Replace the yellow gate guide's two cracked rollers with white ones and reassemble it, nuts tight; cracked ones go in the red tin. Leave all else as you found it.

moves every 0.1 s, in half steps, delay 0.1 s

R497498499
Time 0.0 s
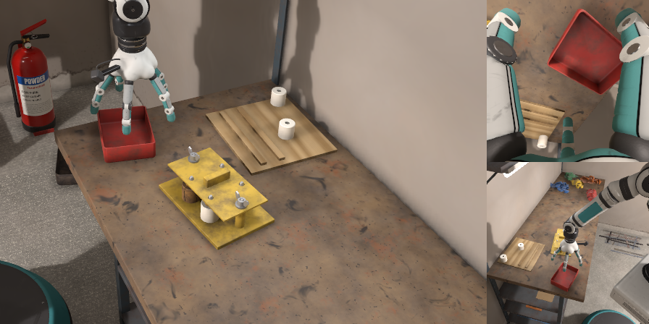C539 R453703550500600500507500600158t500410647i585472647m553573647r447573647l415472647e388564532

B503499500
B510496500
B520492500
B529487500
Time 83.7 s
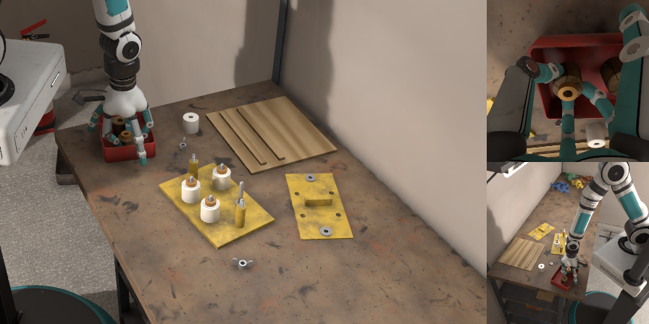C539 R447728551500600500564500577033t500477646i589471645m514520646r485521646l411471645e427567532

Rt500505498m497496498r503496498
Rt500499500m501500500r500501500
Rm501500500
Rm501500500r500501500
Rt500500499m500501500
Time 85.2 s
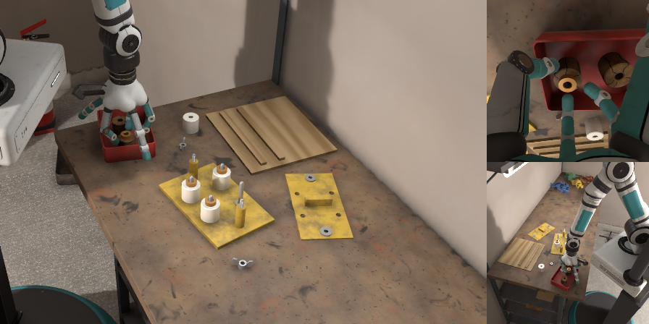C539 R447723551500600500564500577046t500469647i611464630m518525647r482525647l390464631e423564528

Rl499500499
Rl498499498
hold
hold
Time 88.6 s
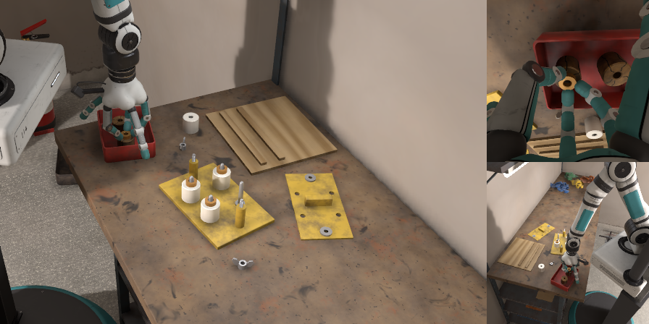C539 R446723551500600500564500577020t500483646i606466635m510515646r489515646l394465635e423563528

Ri498500501
hold
hold
R499500498i498501501m499497499l501500501
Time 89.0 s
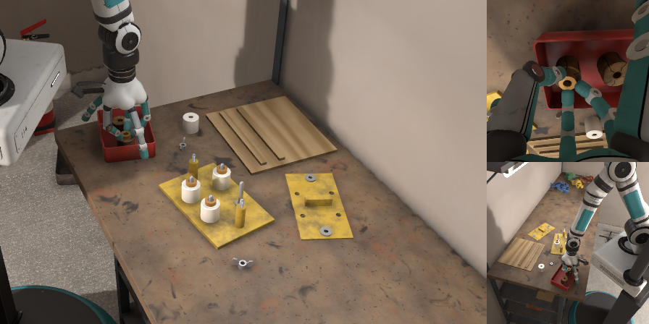C539 R446723551500600500564500577020t500483646i601467638m510515646r489515646l400468639e423563528

hold
hold
R507486502t500505498i499500501m498496498r502497499
R516474509500502500500t500504498i499500501m499497498r502498499l501500501
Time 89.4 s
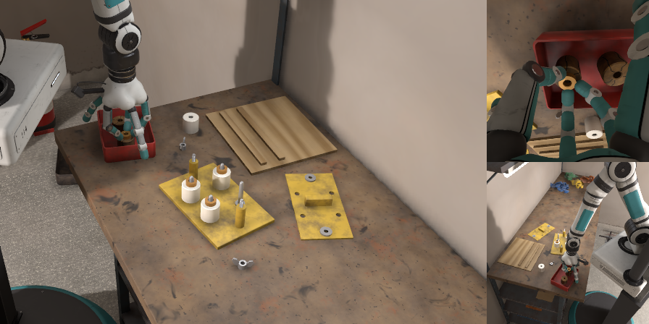C539 R447722551500600500564500577020t500483646i599468640m511514646r489515647l401468640e423563528

R538474525l501500500
R561482543500504500500
R578490556500508500500
R584494561500508500500
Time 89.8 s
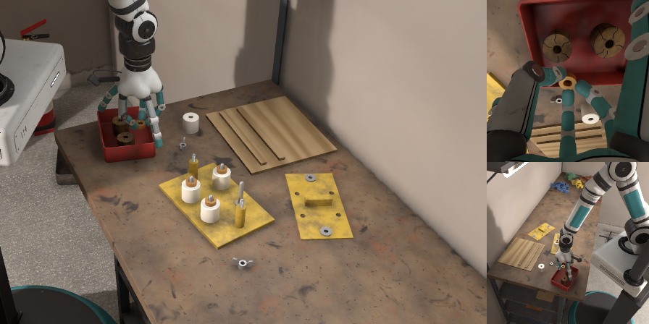C539 R457718558499600500566501575020t500483646i599468640m511514646r489516647l402468640e423563527

R583496559501508497500
R577496554501508497500i501500499m498497499l499500500
R566496547502506499500
R555498538500504500500
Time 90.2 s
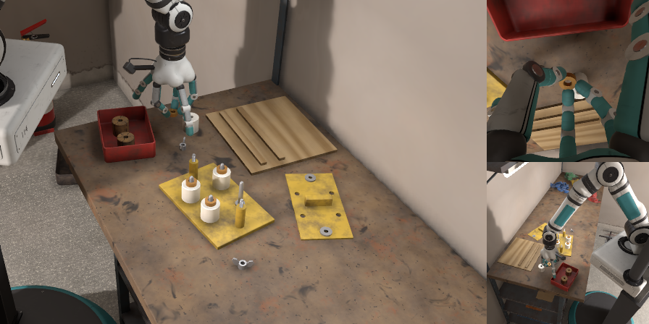C539 R474717570500600500570500571020t500483646i599468640m511514646r489516647l401468640e430569532

R539498529
R527498518501502497500
R513496508
hold
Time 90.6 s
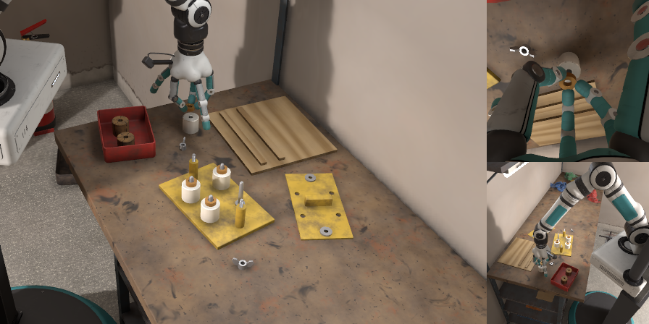C539 R483717576500600500572500570020t500483646i599468639m511514646r489516647l401468640e435574535

hold
R497498499
R497500499
R497512499
R497524499
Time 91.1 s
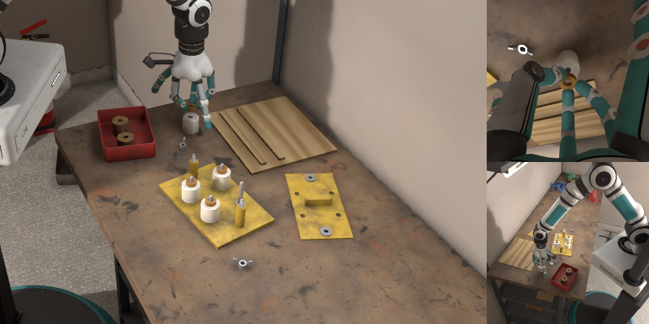C539 R483718576500600500572500570020t500483646i599468639m511514646r489516647l401468640e435574535

R497526499
R497522499
R497510499500500500500
hold
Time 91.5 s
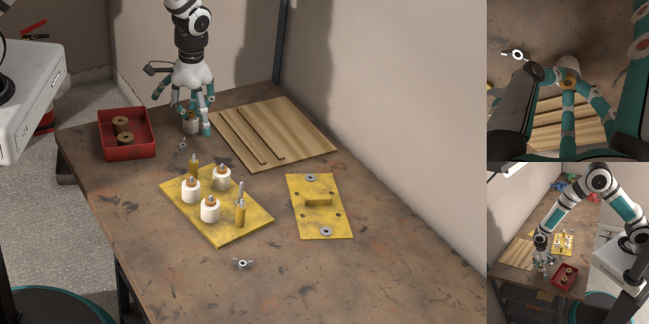C539 R483723576500600500572500570020t500483646i599468639m511514646r489516647l401468640e437577537

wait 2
Rt500502499r501497499
Rt500501500m499499500r500499500
Rt500499500m500501500r500501500
Rm501501500r500501500
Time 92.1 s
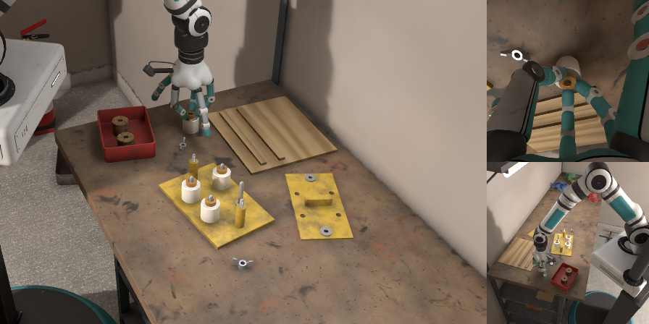C539 R483723576500600500572500570021t500482647i599468639m511514647r489516647l401468640e437577538

hold
Rt500499500m501501500r499501500
Rt500497500m502503500r498503500
Rt500493500i504499497m504505500r496505500l496499497
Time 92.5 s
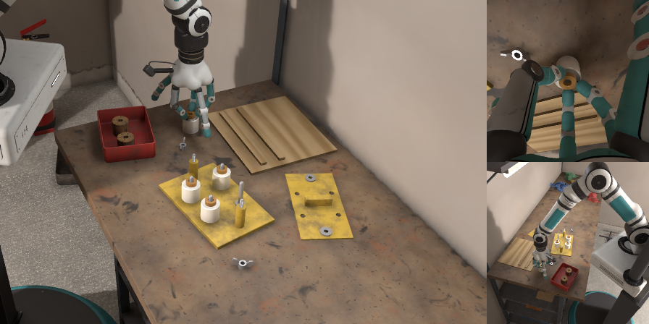C539 R483723576500600500572500570023t500481647i599468639m512516647r488517647l401468640e437577538

Rt500490500i509497494m506508500r494507500l491497494
Rt500489500i509497493m506509500r493509500l490497492
Rt500491500i508497494m505507500l492497493
Rt500495500i504499496l495498495
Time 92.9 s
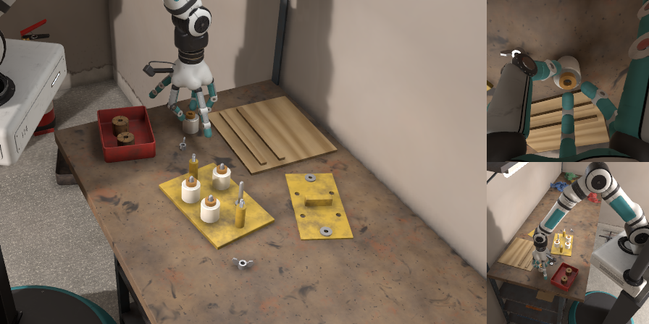C539 R483723576500600500572500570042t500471647i608465634m517523647r483524647l393465635e437577538

Ri503499498l496499497
Ri504499496m501501500
R499502498
R499520498i503499497
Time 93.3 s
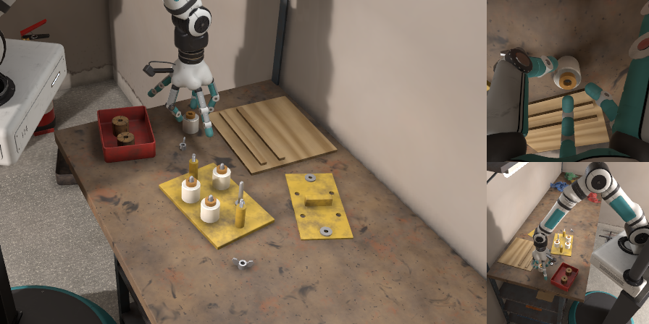C539 R483723576500600500572500570052t500466647i611464631m520527647r480528647l387463629e438578538

R501534497
R499524498
hold
R497498499
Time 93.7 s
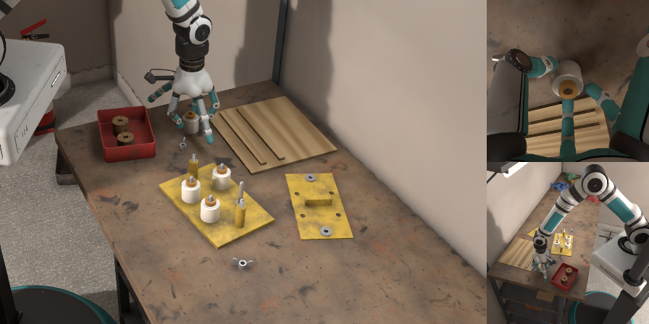C539 R483729576500600500572500570052t500466647i613464629m520527647r480528647l387464629e440581539

hold
Rt500502500m499499500r502498500
Rt500505500m497496500r504495500
Rt500509500m495493500r505492500
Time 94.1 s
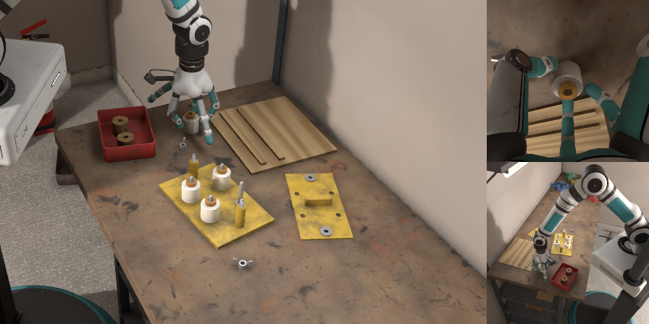C539 R483729576500600500572500570052t500467647i613464629m520527647r480527647l387464629e440581539

Rt500510500m494491500r506491500
Rt500505500m494492500r504495500
Rt500501500m499499500r502498499
Rt500509495i498500502m496495496r505492495l501500501
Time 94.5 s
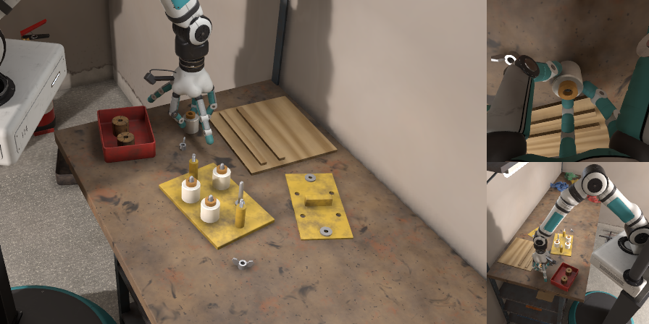C539 R483729577500600500572500570036t500474648i613464629m515521648r485521648l387464629e440581539

Rt500518490i494502505m492489492r510487491l504501503
Rt500523487m488484489r512483489l507502506
Ri494502505m488485490
Rt500521489i494502505l506502505
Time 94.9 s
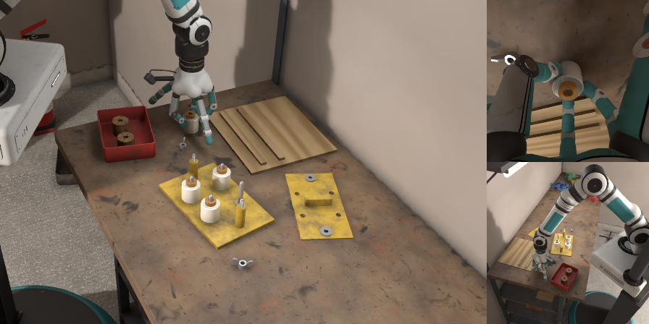C539 R483729576500600500572500570033t500476646i607465634m515520646r486520647l392465634e440581539

Ri494502505l506502505
Ri494502504l506502505
Ri494502504l506502504
Ri493502504l502501502
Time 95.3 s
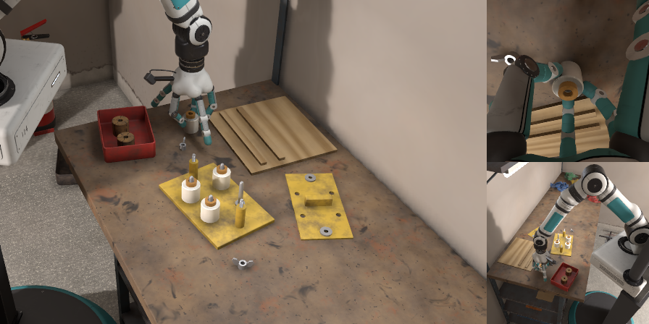C539 R483729576500600500572500570033t500476646i601467639m515520646r486520647l398467638e440581539

Ri493502504r510483490l501500501
R497496499i494502503l502501501
Ri495502502l501500500
hold
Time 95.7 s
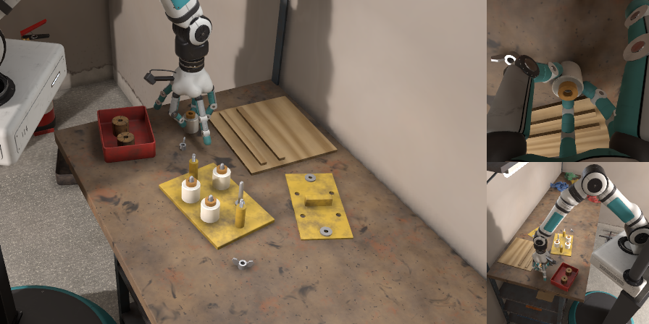C539 R483729577500600500572500570033t500476646i593470643m515520646r486520647l401468641e440581539

Ri497501501l496499497
hold
R500486494500502500500
R503466489500504500500
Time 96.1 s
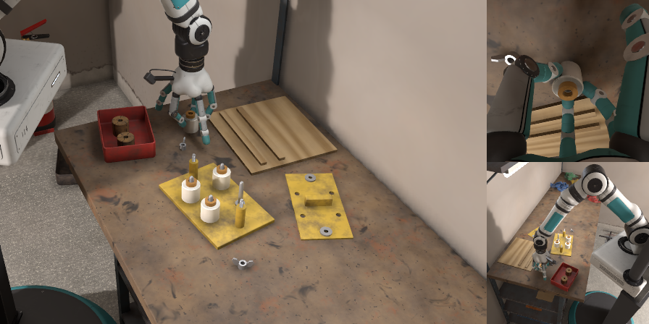C539 R483728576500600500572500570033t500476646i589471645m515520646r486520647l406470644e440581539

R513452468500512500500
R526446439500522500500
R538450411500530500500
R545460396500536500500
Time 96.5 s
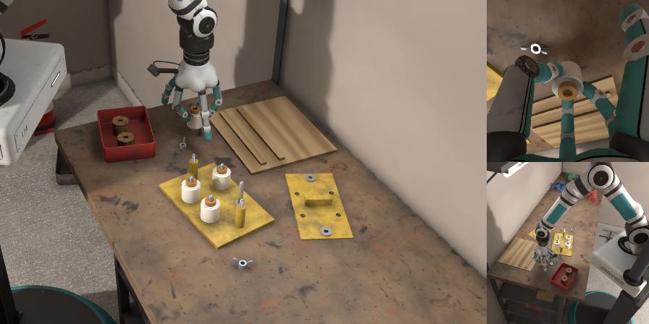C539 R487719567500600500580500561033t500476646i589471645m514520646r485520646l406470644e438575533

R547468389500542500500
R549470389500546500500
R548472387498548501500
R548472387498546501500
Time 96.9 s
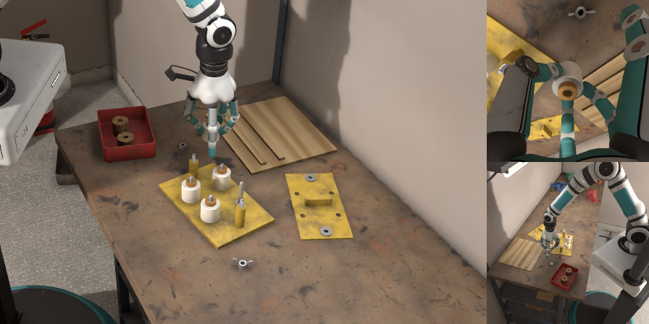C539 R498712544500600501595500533033t500476646i589471645m514520646r485520646l406470644e439570519

R549472389497544499500
R548472391497542499500
R544478399500536500500
R538484413500526500500
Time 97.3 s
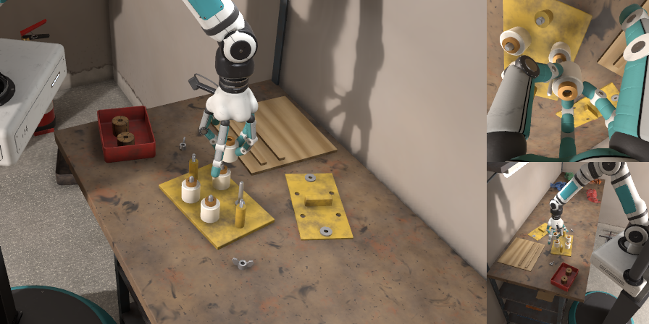C539 R508707520500600500600500501033t500476646i589471645m514520646r485520646l406470644e441568508

R530494431497518499500
R520504453497512499500
R510508473
R503502489
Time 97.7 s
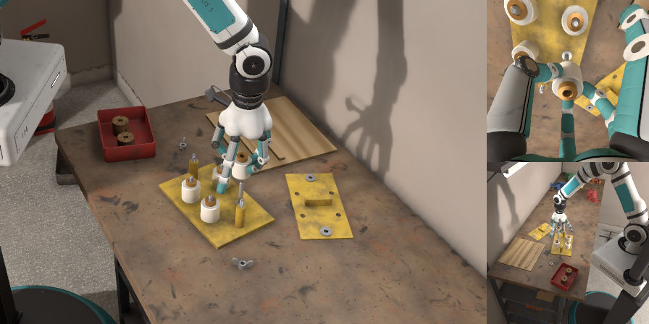C539 R514707508500600500599500488033t500476646i589471645m514520646r485520646l406470644e444569501

R499498496
hold
hold
R497512499
R497526497
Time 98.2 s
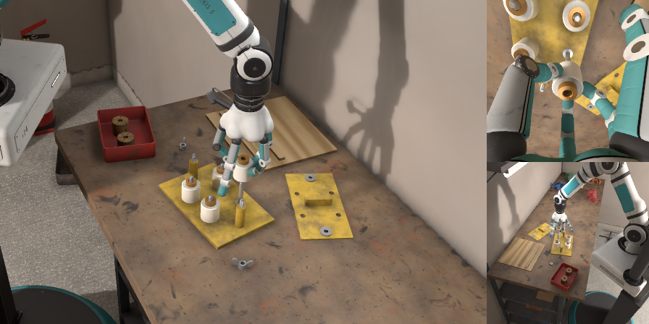C539 R515707507500600500599500488033t500476646i589471645m514520646r485520646l406470644e445570500

R499540496
R499548498
R497554499
R497552499
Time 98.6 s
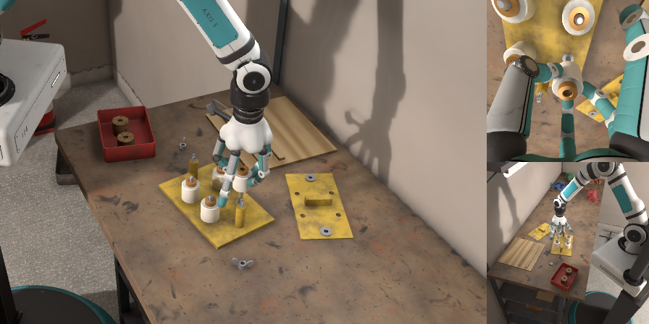C539 R515715507500600500599500488033t500476646i589471645m514520646r485520646l406470644e450574501

R497542499
R497528499
R499514498
Rm490485492r512484490
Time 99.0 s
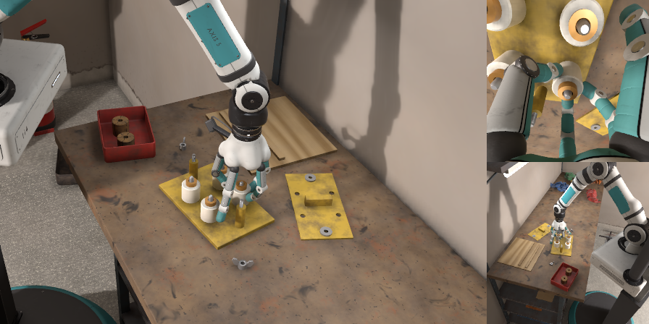C539 R515725507500600500599500489033t500476646i589471645m514520646r485520646l406470644e455580501

hold
hold
Rt500515492m492489494r508487493l496498497
Rt500505498m497496498r503495498l498499499
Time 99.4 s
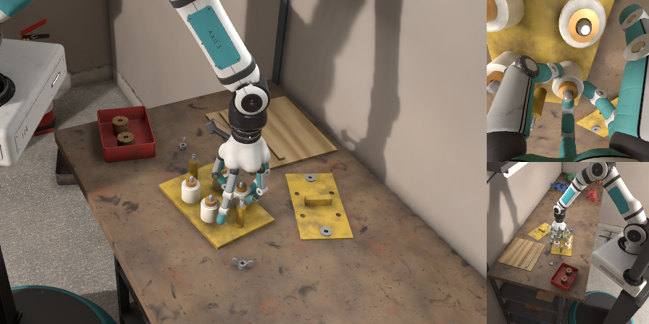C539 R515726507500600500599500489033t500476646i589471645m515520646r486520646l406470644e455580501

Rt500499500m500501500r499500500l499500500
Rr500501500
Rm500501500r500501500
Rt500500499m500501499r500501499
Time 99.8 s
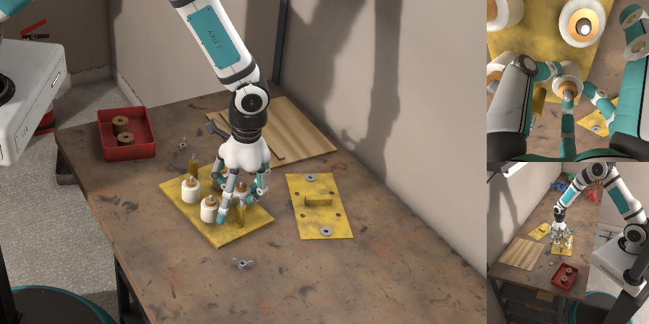C539 R515725507500600500599500489037t500474647i589471645m516521647r485522647l405470643e455580501

Rt500497499i506498497m502502499r498503499l496498497
Rt500495500m503504500r497504500
Ri506498497m502503500l496499497
Ri510497494r499501500l491497494
R497494499i511496493l489496492
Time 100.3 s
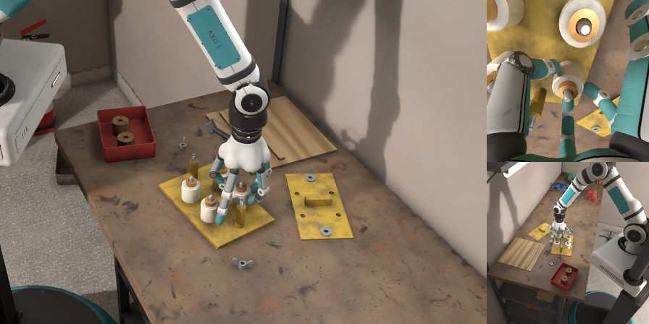C539 R515726507500600500599500489045t500470646i595469642m518524646r482525647l402468641e455580501

R497474499500502500500i511496493l489496492
R502452499500508500500i509497493l493498494
R526434502500530500500i507498494l495499496
R556428504500556500500l497499497
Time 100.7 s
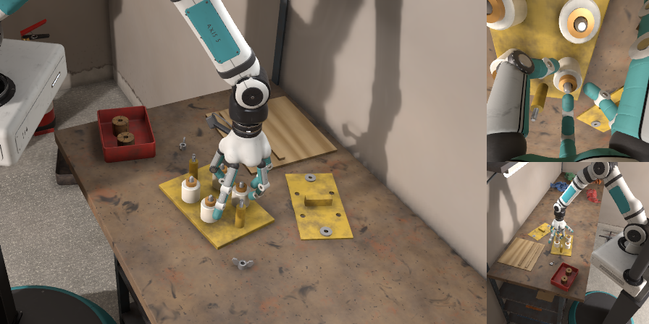C539 R515721507500600500599500486045t500469646i609465633m518525646r482525646l391464632e453577501

R589452508500582500500i502499498
R611484511502598499500l498499498
R622508512502604499500
R618518511500602500500
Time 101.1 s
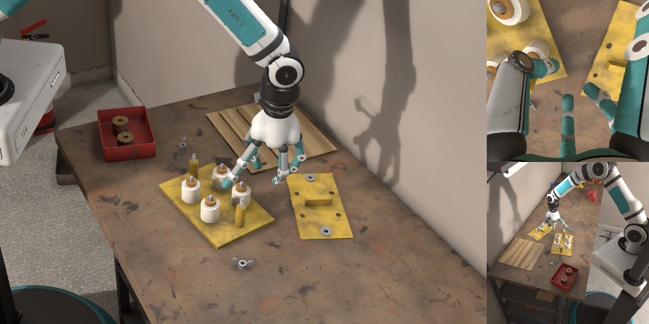C539 R533711509500600500577500436045t500469646i608465634m518525646r482525646l390464632e456581502

R598528509499584498500i504499496l499500499
R577536508499564498500i506498494
R547536503501542497500
R523534501501524497500i506498494
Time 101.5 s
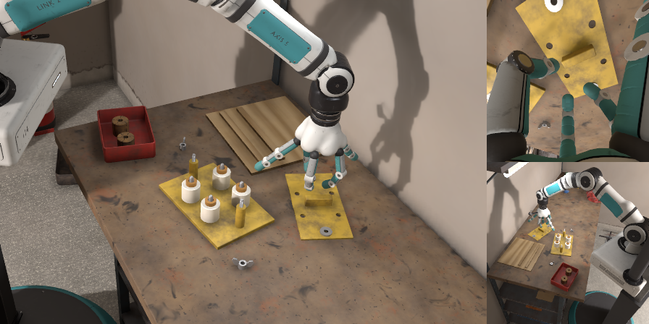C539 R555717511499600500524500403045t500469646i608465633m518525646r482525646l387463629e468601503

R508518499i504499496
R500506500499502498500
Ri504499496
Ri504499496
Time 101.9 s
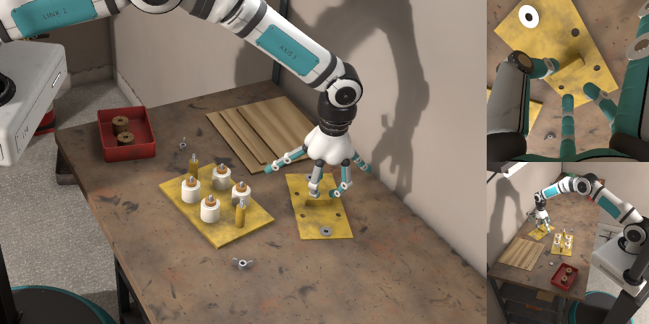C539 R558722512500600500513500401045t500469646i610464632m518525646r482525646l387463629e471606503

R497500497
R497520499500502500500
R497542499
R498550501500502500500
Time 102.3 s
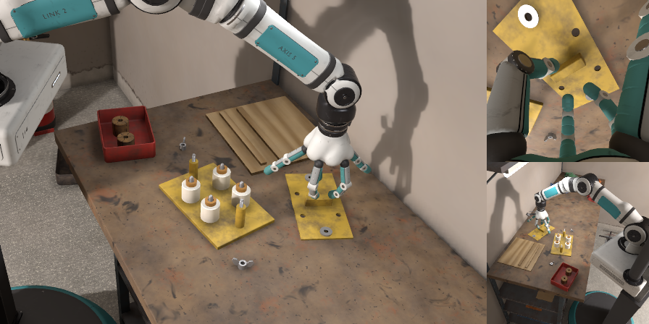C539 R558723512500600500512500401045t500469646i610464632m518525646r482525646l387463629e471607503

R497542499
R497524499
hold
hold
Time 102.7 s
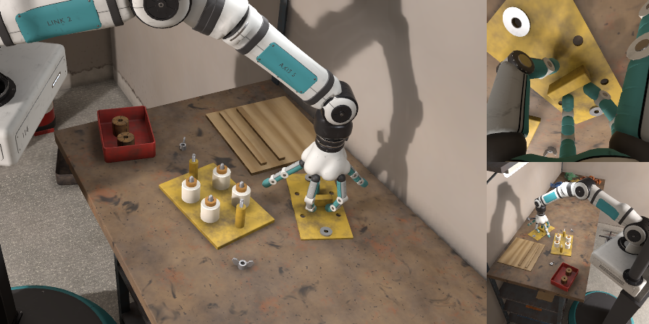C539 R558732512499600500511500401045t500469646i610464632m518525646r482525646l387463629e473613504

hold
Rt500503500i503499498m499498500r502498500
Rt500505500m498497500r502496500
Rr502496500
Rt500505500m498497500r503496500
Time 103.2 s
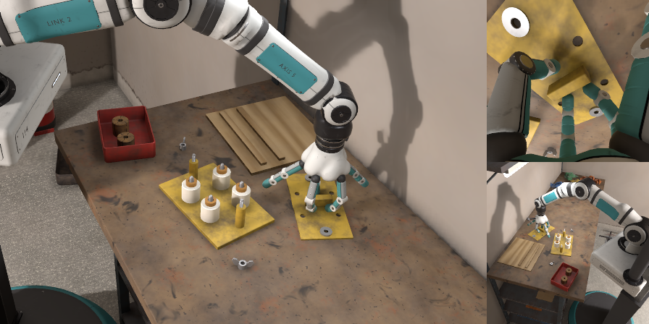C539 R558732512500600500511500401041t500472646i612464630m517523646r483523646l387463629e473613504

Rt500504500m498497500r503497500
Rt500505500r503496500
Rt500505500m498497500r503496500
Rt500505500m498497500r503496500
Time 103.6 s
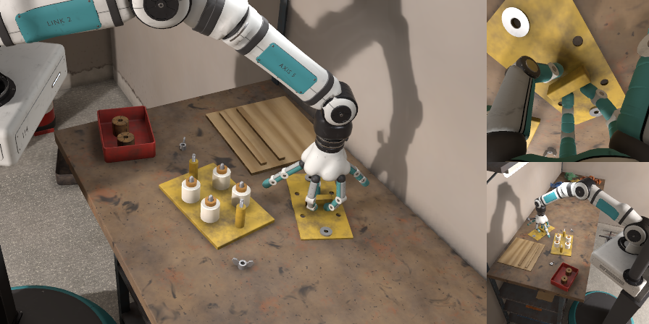C539 R558732512500600500511500401031t500477646i613464629m515520646r486519646l387463629e473613504

Rt500505500m498497500r503496500
Rt500505500m498497500r503496500
Rt500505500m498497501r500499500
Rt500505500m497497500r500500499
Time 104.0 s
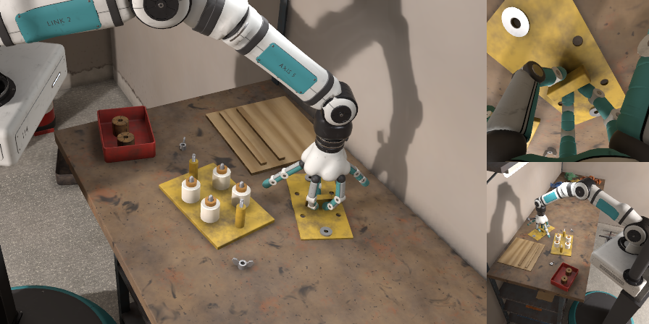C539 R558732512500600500511500401022t500484647i613464629m513517646r489515647l387463629e473613504

Rt500499500m497496500
Rt500501499m499499499r501498499
Rt500514492i497501503m493490494r508488494l503501502
Rt500526482i495502505m487481486r514480486l506502505
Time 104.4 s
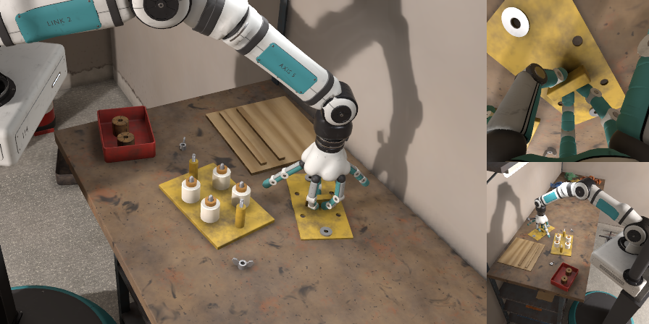C539 R558732512500600500511500401018t500486647i613464629m511515647r489515647l387463629e473613504

Rt500533474i494502505m483475479r517474479l506502505
Ri494502505m486476480l506502505
Ri494502505m487476481r514475480l506502505
Ri494502505m488476481r513475480l506502504
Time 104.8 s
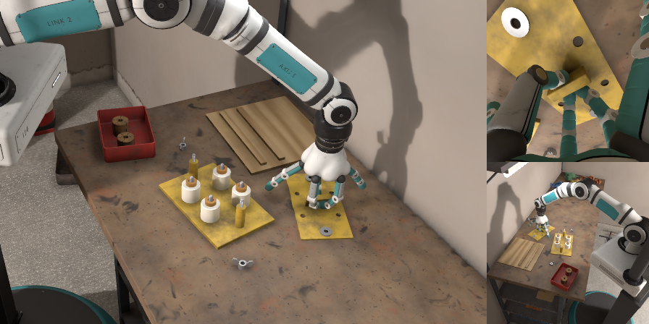C539 R558733512500600500511500401012t500488646i606466635m507514645r493514645l394466635e473614504

Ri494502504l506502504
Ri494502504r512474480l506502504
Ri495501503m489475481l507502504
Ri494502503l507502504
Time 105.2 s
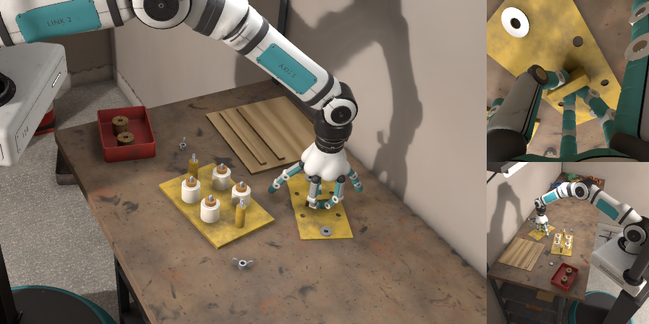C539 R558733512500600500511500401012t500488646i599468640m507514645r493514645l402468640e473613504

R497492499l507502504
R497480499i496501502r511474480l506502503
R497462497502498499500i495501502m490475481
R491436497501492497500
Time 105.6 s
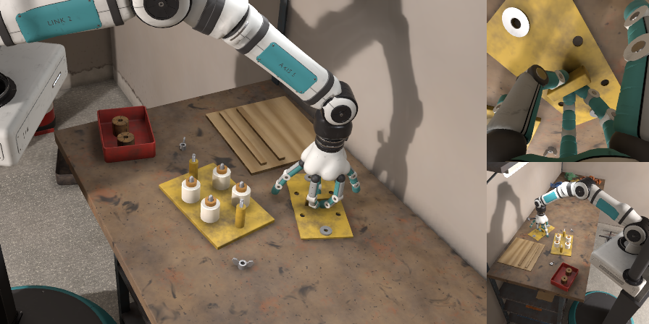C539 R558731512499600500512500401012t500488646i593470643m507514645r493513645l410471645e473613504

R480416496499488498500
R457412498500484500500
R433418495500478500500t500531474m491474481r510473480
R406436491500472500500
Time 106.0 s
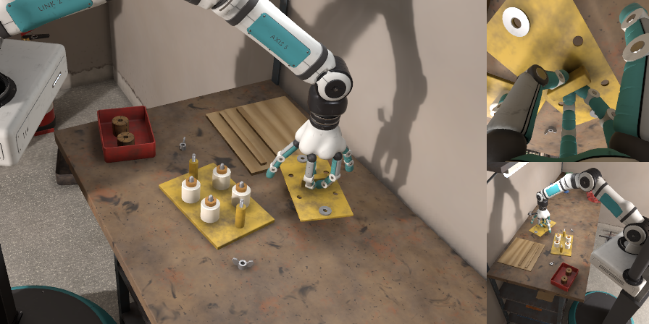C539 R552716512500600500522500402012t500488646i589471645m507513645r493513645l411471645e468599503

R391454490501470502500
R383470491501468502500
R383478491499468503500
R385482490499472503500m492474482r509473481
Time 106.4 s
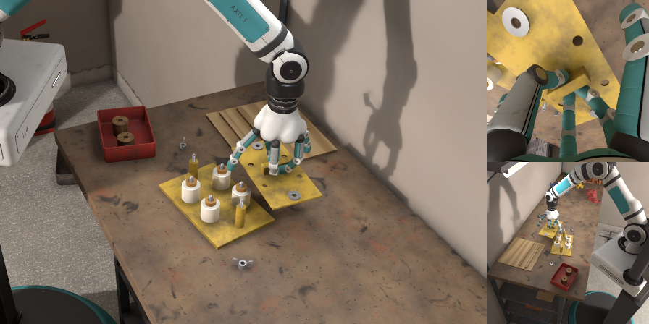C539 R526708510500600500546500411012t500488646i589471645m508513645r493513645l411471645e451575502

R394484491501476502500
R409488493500482500500
R426492493500486500500
R446500495501490502500
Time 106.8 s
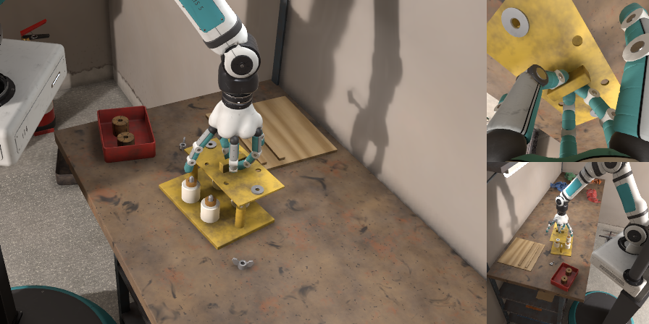C539 R508707508501600500557499418012t500488646i589471645m508513645r493513645l411471645e442567501

R465506495m493474482r508473481
R482504498
R495496497500500500500
hold
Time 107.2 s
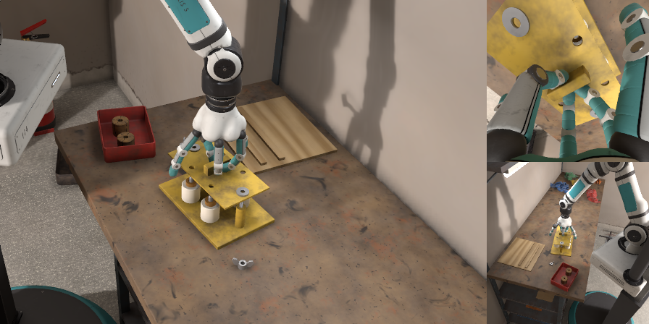C539 R502709508500600500560500420012t500488646i589471645m508513645r493513645l411471645e439565501

Rm494474483r507472482
hold
R503490491
R509490482
R511500482
